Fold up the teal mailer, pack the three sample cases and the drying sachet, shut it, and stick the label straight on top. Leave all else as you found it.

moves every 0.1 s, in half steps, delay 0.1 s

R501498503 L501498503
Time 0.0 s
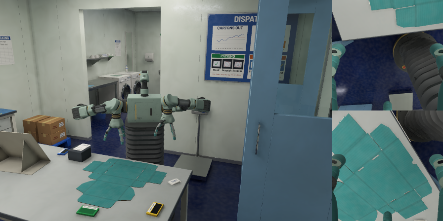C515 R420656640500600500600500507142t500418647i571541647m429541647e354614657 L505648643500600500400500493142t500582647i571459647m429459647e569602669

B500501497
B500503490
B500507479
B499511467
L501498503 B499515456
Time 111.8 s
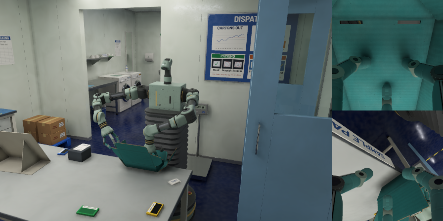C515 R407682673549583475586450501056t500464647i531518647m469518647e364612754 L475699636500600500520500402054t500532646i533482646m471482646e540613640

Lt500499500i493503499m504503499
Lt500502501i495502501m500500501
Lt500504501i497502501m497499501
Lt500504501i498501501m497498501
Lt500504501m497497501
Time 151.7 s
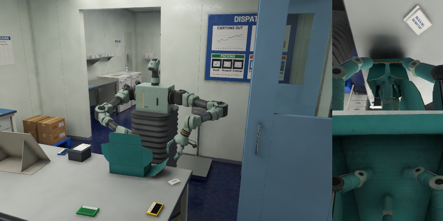C515 R436699619500600500569500572056t500464647i532518646m469518646e389618667 L518671603456590506524518405057t500536647i531482647m469482647e595605647

L543580481495498517500e514532519
L526548489e507516509
Ri499499500 L513522495
hold
Rm499499501
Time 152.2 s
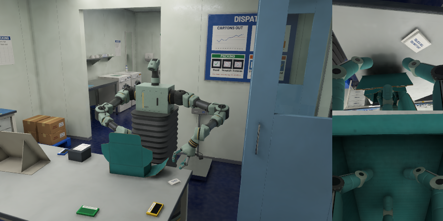C515 R436699619500600500569500572056t500465646i532519646m469519646e389618667 L524681601449586504523518404057t500536647i531482647m469482647e597608650

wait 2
Rt500499501m499499502 L497498501
Ri498498501
L493498501
Rm498499502
L493498501
Rt500498500 L496498500
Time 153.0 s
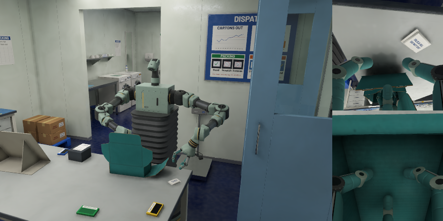C515 R436699619500600500569500572056t500464647i532518647m470518647e389618667 L523682601449586503523518404057t500536647i531482647m469482647e597608649

Ri497498501m497499501
hold
hold
Rm496499501 L494522508
L489548517501498498500
Ri496498500m496500501 L480574527
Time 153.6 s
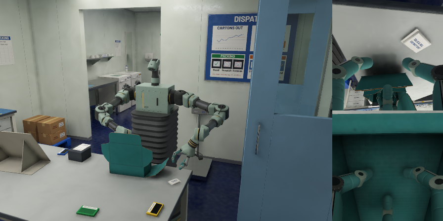C515 R436699619500600501569499573056t500463647i532518647m470517647e389618667 L523684601450586504524518404057t500536647i531482647m469482647e596609649

L470584531
Rm496500501 L449568529501498503500
Rt500500501 L426542522502500510500
L412514514504500521500
Rm495500501 L407496509507502531500
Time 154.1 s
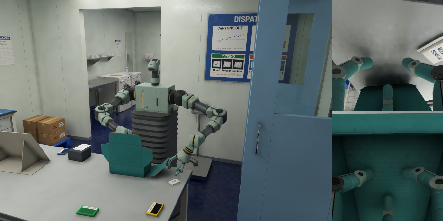C515 R436699619500600500569500573056t500464647i532518647m470518646e389618667 L511695606445583505523521405056t500536647i531482647m469482647e592616646

Ri496498500 L414484508508500538500
L419472508507502540500
Rt500499500 L430464508507500535500
L437460511506500528500
L455468510503500519500
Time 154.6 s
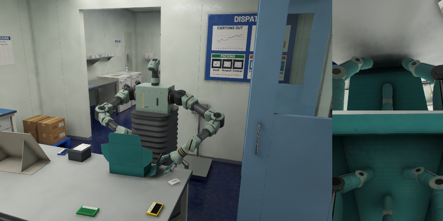C515 R436699619500600500569500573056t500464647i532518647m469518646e389618666 L498691607429570508517529406053t500536647i531482647m473484646e588622645

Rm495500502 Lm495497501
Ri495497500 Lm493496502
Lm492496502
Lm491495502
Lm491495502
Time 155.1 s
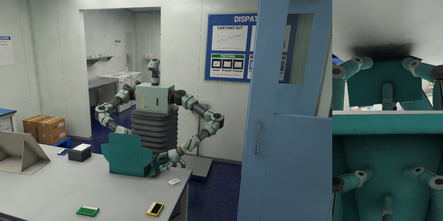C515 R436699619500600500569500573056t500464647i532518647m469518647e389618667 L495688608426566509516530406054t500536647i531482647m472484646e588623645

hold
Lm492496502
Rm495501502
Rt500501500
Rt500501500m494501502
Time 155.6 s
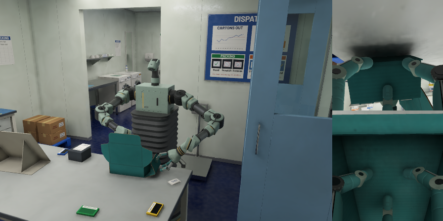C515 R436699619500600500569500573056t500464647i532518647m469518647e389618667 L495688608426566509516530406058t500536647i531482647m467481647e588623645

Lm496498501
L505502504507502503500t500508500i507496500m489493500
Ri494497500 L515504506516506513500t500514500i512493500m482490499
L517508507520508519500m481489498
Ri494497499m494501501 L510514506519508523500m485491498
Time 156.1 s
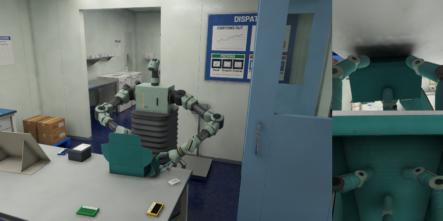C515 R436699619500600500569499573056t500464647i531518647m469518647e389618667 L497689608423562514512536408082t500547647i540477647m454474647e588625646

L500518506513504521500
Rt500499500 L491522505508502518500m496497499
Rt500499500 L490518504504500512500m500499500
Ri499499500 Lm503501501
L495506502m505502501
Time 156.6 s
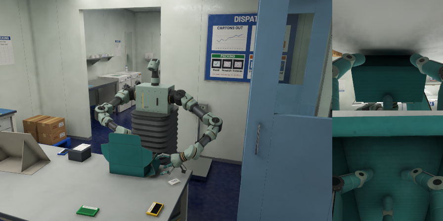C515 R436699619500600500569500573053t500465646i528516646m469518646e388618667 L496692609417552519506543410092t500550647i543475647m447470645e586631646

Ri500500501m494500502 Lm507503501
Ri501500501 L497500501500500500500m508504501
Ri502500501 Lm508504501
Rt500498501i502501501 Lm508504501
Ri503501501 Lm507504501
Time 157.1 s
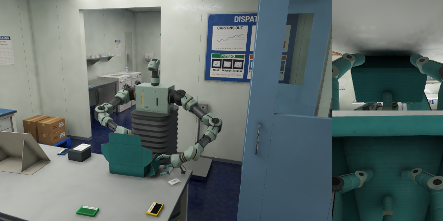C515 R436699619500600500569500573053t500465646i528516646m469518646e388618667 L496692609416551519506543410086t500550647i543475647m455473646e586631647

L493500501
Ri504502502m494500503 L485502505500500500500
Ri505502502 L475504507m503502500
L468504509
Ri505503502 L466502510502500501500m501501500
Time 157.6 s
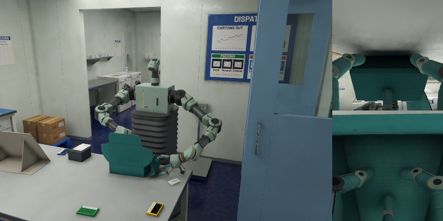C515 R436699619501600500569500573053t500464647i529516646m470518647e388618667 L494693610416551519505543410082t500550647i543475647m459476647e585632646

Ri506503502 L466500508
Ri506504502m492500502 L471492507499500502500m498499500
L478484506
Ri507504502m491500502 L482478506m497499500
L486474503m497499500
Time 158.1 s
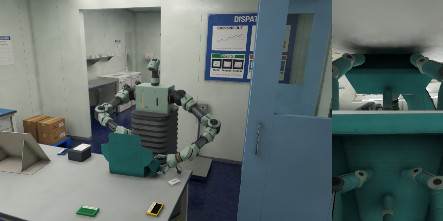C515 R436699619501600500569500573053t500464647i529516646m470518647e388618667 L489692611415550519505543410082t500550647i543475647m459476647e583633645

Ri508505502 L488474504m497499500
Rm490500502 L486472503m497499500
Ri509506502 L486474503m498498500
L488478504
Lt500498500i497498500m501500501
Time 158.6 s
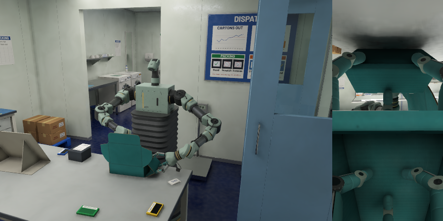C515 R436699619501600500569500573055t500463647i531517646m471518646e388618667 L487688611416550519506544410087t500553647i545478647m456475646e584631645

Ri508506501m488500502 Lt500495500i493501499m507504500
Lt500490499i488503498m512507499
Rm487500502 Lt500487499i484505498m516509498
Ri507505502 Lt500489499i487504498m510506498
Lt500493500i492501500m502501500
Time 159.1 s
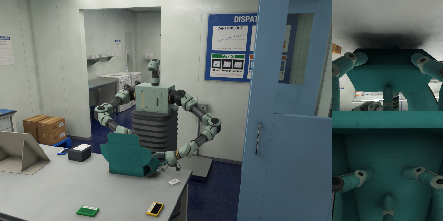C515 R436699619501600499568500573056t500463647i533519646m471518645e388618667 L487688611416550519506543410072t500550647i541481646m468482645e584631645

Ri506504502m486500503 Lt500497500i496498500m496498501
L497494501t500498500i498497500m494496501
Ri505504502 L507500499501502498500t500503500i504494500m489493501
Rt500500501m485500503 L517506496499500497500t500509500i510490501m483490501
Rt500500501i505503502m485500503 L526510494498500495500t500511500i512489501m483490501
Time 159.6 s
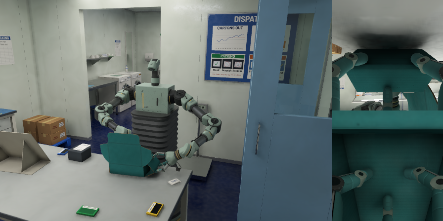C515 R436699619501600500568500573058t500464647i532519646m467517647e388618667 L488689611416551520505544410087t500554647i546478647m458476647e584631645

Rt500500501m488501503 L536508491497500492500t500509500i510490500m485492500e510484502
Rt500499500i505502502 L547504491496500488500m490494499
Rm491502502 L557490487496500483500t500501500i502498500m494496499
Ri505502502m492502502 L564476485495500476500i499500500
Rt500500499i505502502 L562450487492502462500i499501500
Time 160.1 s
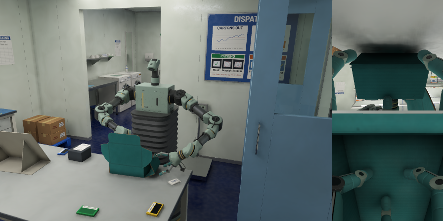C515 R436699619501600500569500573059t500464647i532519647m465517647e388618667 L497689609420557518509541409113t500562647i555468647m442466646e587626646

Rm493503502 L554420490487502443500m501501500
Ri505501502m494503502 L537402494487494427500m502501500
Ri504501502 L519398495490480420500m504502501
Rm495504502 L501412498495460422500
Rm496504501 L483432499501442429500
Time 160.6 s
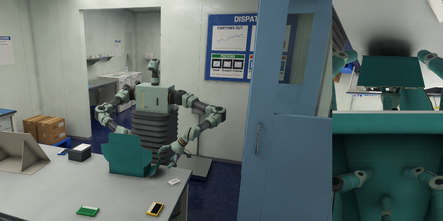C515 R436699619501600500569499573058t500464646i532519647m465517647e388618667 L505674608450586511529528409110t500562647i554469647m445468647e589607642

Ri504501501 L469454502505428440500m501501500
Rm497505501 L459472505508420449500
Rm498505501 L454482507509414456500
Ri504500501m499505501 L453488509510412459500
L451490508510410461500
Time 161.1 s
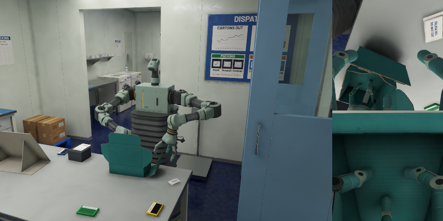C515 R436699619501600500569499572059t500464646i532519647m466517647e389618667 L499669608480598499576515437109t500562647i554469647m446469647e576600632

Rm500505502 L451492508510410461500
Ri503499502 L458494507509424467500
Ri502499502m501505502 L472496506
L485496505503474488500
Rm501506501
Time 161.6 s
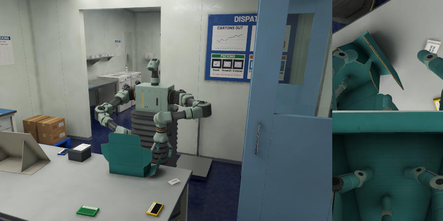C515 R436699619501600500569499572059t500464646i532519647m466517647e389618667 L493668609499600500597501476109t500562647i554469647m446469647e561598625

Ri501498501m502506501
hold
Rm503506501
L493510501
Ri500498501 L484534502500502500500e479518493
Rm504506500 L480558502e475528492
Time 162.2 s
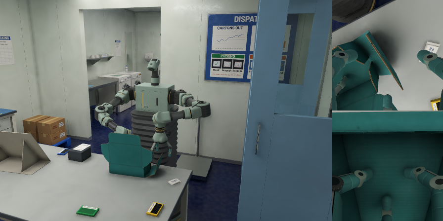C515 R436699619501600500569499572058t500464646i533519647m467518647e389618667 L493669609500600500597500478109t500562647i554469647m446469647e560598625

Rm504506500 L477576503500504500500e471540492
L481584503
Ri499498500 L486586503
R497516507 L488582504
Ri499498501 L482572506
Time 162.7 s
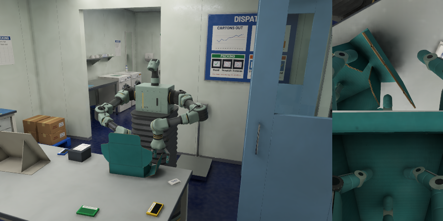C515 R436699619501600500569499572058t500464646i532519647m469520647e389618667 L490683609500600500597500476109t500562647i554469647m446469647e555607624

Rm503504501 L471552507
Rt500502500i497498500m504498500 L459530511
Rt500506499i492496498m508495498 L451512514
Rt500508498i489494497m510493497 L446502517
Rt500499500i499500500m500499500 L448498515
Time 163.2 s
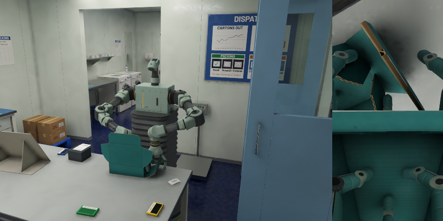C515 R436699619501600500569500572053t500466646i530517646m470518646e389618667 L484691610500600500597500476108t500562647i554470647m446470647e549612623

Ri503502502 L451496514
Rt500495503i507504503m492503503 L453494513
Rt500495502i508505503m491504503 L455492514i500497499m500497499
Rt500494502i509506503m491505503 L458492513i501496499m499496499
Rt500494502i510506503m491505503 L459492511
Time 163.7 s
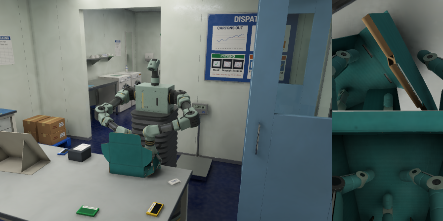C515 R436699619500600499569501573047t500467646i526515645m473515645e389618667 L475691612500600500597500476105t500562647i552471647m448471647e542613622

Rt500493502i510507503m490506503 L466494510i502497499m497497499
Rt500493502i511507503m490506503 Li502497499
Rt500493502i511507503m489506503 Li503498500m497498500
Rt500493502i511507503m489506503
Ri511507502m489507502 Lt500499499
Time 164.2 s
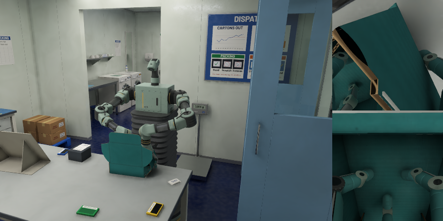C515 R436699619500600499569500573052t500465647i529517646m471516646e389618667 L471691613500600500597500476109t500563647i553468646m446468646e538613621

Rt500493501i511507502
Ri511506502m489506502 L507496499i501500500m499500500
Rm491506502 L524492495
L541488491t500500501i501501500
Rt500496501 L552488489m500501500
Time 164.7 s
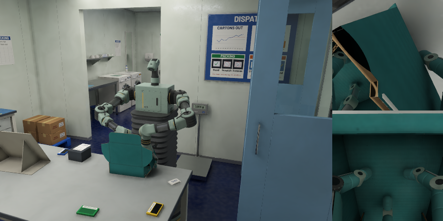C515 R436699619500600500569500573059t500462647i532519646m468519647e389618667 L472690613500600500597500476110t500562646i554467647m446467647e540612621

Rt500497500 L555482488
Rt500498500 L550470490i500501500
Ri508504502m493504501 L539450490m499501500
L525426493
Rt500501501m493504502 L514408497m500501500
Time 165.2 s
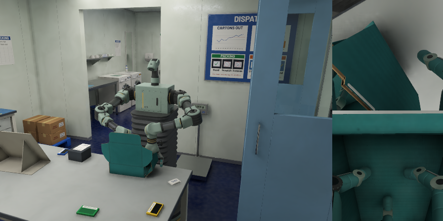C515 R436699619500600500569500572060t500461647i532519646m468519647e389618667 L481685611500600500597500476109t500562647i555469647m446469647e549608622

Ri507503503 L509396499i499500500m501500500
Rt500502500m494503502 L520400498
Rt500502500e504512502 L546414489e544440509
Rt500503499i507502502m495502501 L572440482500508504500
Ri507502502 L593470478496526516500
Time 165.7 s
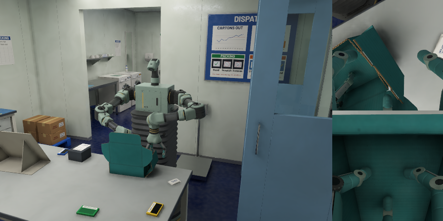C515 R436699619500600500569500572060t500462647i532519647m467519647e389618666 L486668610500600500597500476109t500562647i554469647m446469647e556597623

Rt500503499m496502501 L593494480493546527500
Rt500501500 L580512485490562539500
Ri506502502m497502502 L558520491488574545500
L541522495486578549500
L529524497484580550500
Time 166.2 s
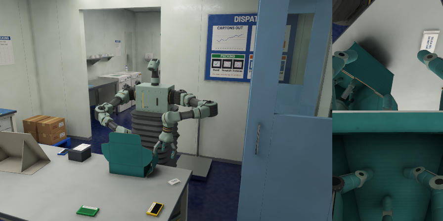C515 R436699619500600500569500572058t500464647i532518647m467518647e389618666 L501668606479598499582517446109t500562647i554469647m446469647e579600634

Rm497502502 L525524497484582550500
Ri505502502m497502501 L523526497484582550500
Rm498502501 L524526495486582550500
L519520495486568544500
Ri504502502 L512512496490546530500
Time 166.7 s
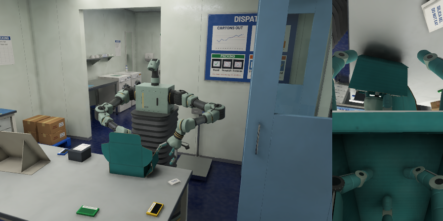C515 R436699619501600500569499573058t500464647i532518647m467518647e389618667 L505673606451587509536529411109t500562647i554469647m446469647e589608642

Ri504502501m499502501
hold
Ri503502501
hold
hold
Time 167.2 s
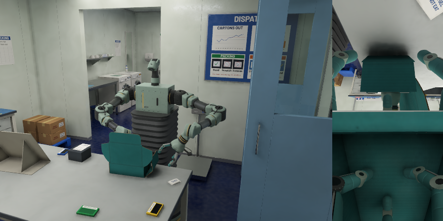C515 R436699619501600500569500573058t500464647i533518647m468518647e389618667 L506674606444582514519529406109t500562647i554469647m446469647e590609643

Rm500502501 L495508502502500505500t500492500i493504500m507504500
Rt500499500i502502502 L490520502504500510500t500489500i490506500m510506500
Ri502502501 L486530503505500515500t500490500i490506500m510506500
Ri501502501 L485532505505500519500t500493500i490506500m510506500
Rm501502500 L485534505505500519500i490506500m510506500
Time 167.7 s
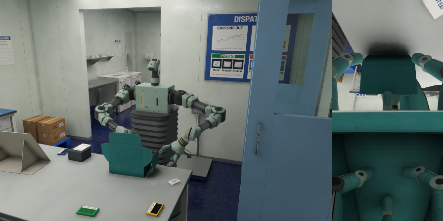C515 R436699619501600500569499573058t500464647i533518647m468518647e389618667 L504677606439578516517532407085t500551647i543475647m457475647e590612643

L485532505505500519500t500496500i490506500m510506500
L486534503505498519500t500494500i491505500m509505500
Ri500501502 L484534502505498519500t500488500i496503500m504503500
Rm502501501 L484534502505498519500t500495500i499501500m501501500
L485532505503498519500t500492498i489507497m511507497
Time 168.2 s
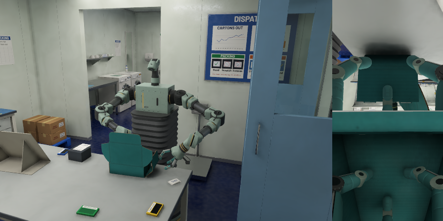C515 R436699619500600500569500573058t500464647i532518647m467518646e389618667 L501684606430569518513537408062t500540647i533481647m467481647e588619644

Ri499501502m503501501 L488522504t500496500i498501500m502501500
Lt500492499i492505498m508505498
L495504502500500504500t500498501i503498501m496498501
Rm504501500 L497500501i503498501m497498501
Ri499501501
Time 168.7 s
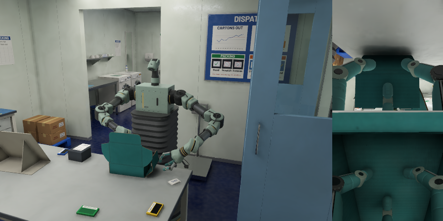C515 R436699619500600501569499572058t500464647i532518647m467518647e389618667 L500687607425564518511538408052t500535647i529484646m471484646e588622645

Lt500501500
hold
Ri498502501m505501500
Rt500501500
L499498502
Ri498502500 L501498503
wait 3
Ri497501501
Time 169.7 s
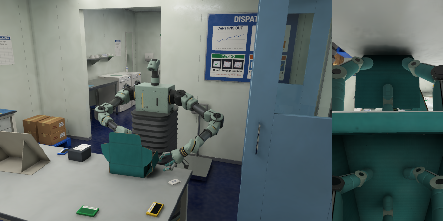C515 R436699619500600500569500573057t500464647i532518646m469519647e389618667 L500687607425564518511539408056t500536647i531482647m469482647e588622645

hold
Rm504500500
L490498502
Ri496501501 L472502506
L454504511501500503500e476508484
Rm504499500 L443506513500500504500
L440502514
L439494516
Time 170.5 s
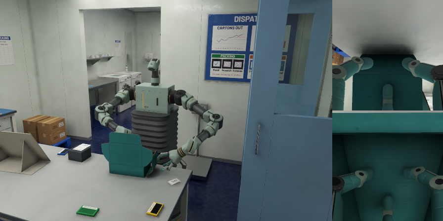C515 R436699619500600500569500573057t500464647i532518647m469519647e389618667 L494687608424563518510539409056t500536647i531482647m469482647e585624643

Rt500500499m504499500 L439484516
Rt500500499i496501500 L439476516
Rt500499500 L440472514
Ri495501500 L442472515
Rt500500501 L444474516497500486500
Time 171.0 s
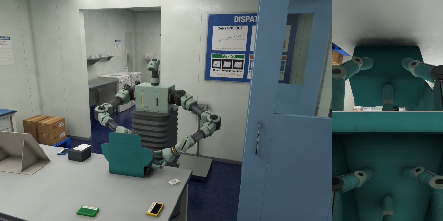C515 R436699619500600500569499573057t500464646i532518646m469518646e389618667 L483685610424562518510539408056t500536647i531482647m469482647e580624639

L446476517493500465500m499499500
L451482514487500443500
L459490511481500425500
L469502507478500417500
L477514503478498413500
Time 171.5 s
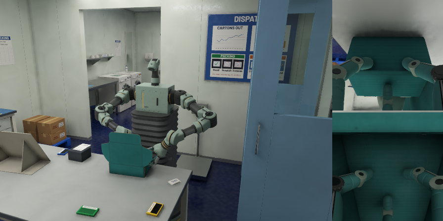C515 R436699619500600500569500573056t500464647i531518646m469518646e389618667 L474682613448585514520528406056t500536647i531482647m469482647e567611628

Ri495500501 L482526501476498412500
L484538502478498413500
L489536500480498427500
L494526500486498451500
Lm501501500
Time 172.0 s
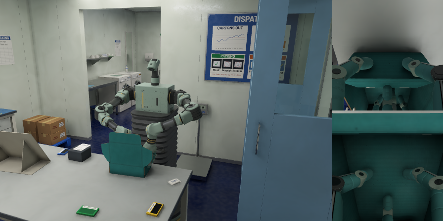C515 R436699619500600500569500573055t500464647i531518647m469518647e389618666 L472688613493600502529504404057t500536647i531482647m468481647e538600620

Ri496500501
Ri497500501 Lm501502500
Rm503499501
Lm502503500
hold
